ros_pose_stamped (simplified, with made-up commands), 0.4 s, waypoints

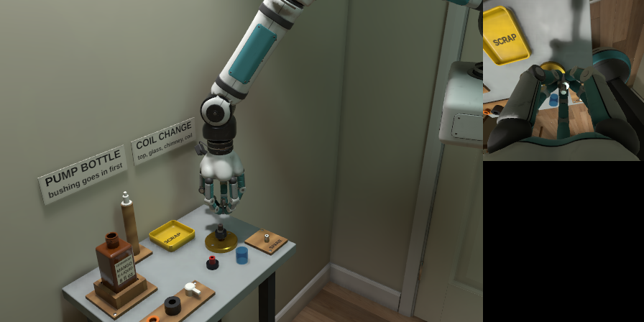R 617 180 79, 0 0 -100, -99 -11 0, 17, tips 0 -16 146, 16 -4 146, 10 13 147, -10 13 146, -16 -5 146. Camera 169 1004 641, 39 -82 -43, -91 -42 -3
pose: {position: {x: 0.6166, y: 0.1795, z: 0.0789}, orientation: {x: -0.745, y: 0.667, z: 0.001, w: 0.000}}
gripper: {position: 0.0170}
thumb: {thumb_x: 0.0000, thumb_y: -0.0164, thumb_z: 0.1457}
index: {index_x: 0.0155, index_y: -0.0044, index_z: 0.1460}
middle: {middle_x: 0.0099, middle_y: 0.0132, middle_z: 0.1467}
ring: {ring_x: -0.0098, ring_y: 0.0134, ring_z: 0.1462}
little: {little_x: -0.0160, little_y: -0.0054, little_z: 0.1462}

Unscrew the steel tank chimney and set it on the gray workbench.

pose: {position: {x: 0.6256, y: 0.1480, z: 0.0283}, orientation: {x: -0.720, y: 0.694, z: 0.003, w: -0.001}}
gripper: {position: 0.0020}
thumb: {thumb_x: 0.0000, thumb_y: -0.0114, thumb_z: 0.1427}
index: {index_x: 0.0064, index_y: 0.0007, index_z: 0.1412}
middle: {middle_x: 0.0047, middle_y: 0.0040, middle_z: 0.1415}
ring: {ring_x: -0.0048, ring_y: 0.0074, ring_z: 0.1422}
little: {little_x: -0.0080, little_y: -0.0034, little_z: 0.1422}
